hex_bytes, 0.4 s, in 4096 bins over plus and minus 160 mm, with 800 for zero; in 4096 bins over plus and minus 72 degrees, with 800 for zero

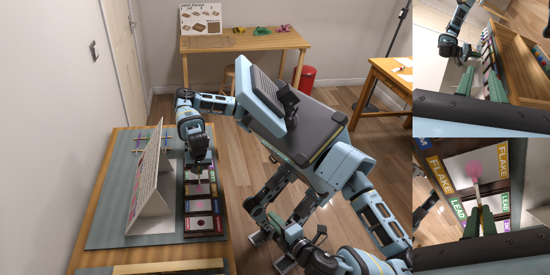R -44 885 860, -1 98 18, -100 0 -7, 8. L 210 780 538, -42 21 88, 22 97 -12, 28. Base. Camera 972, -1 63 78, 100 1 0

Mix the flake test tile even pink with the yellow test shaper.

9548657C0800800800F03800800800800800800BE8800800800
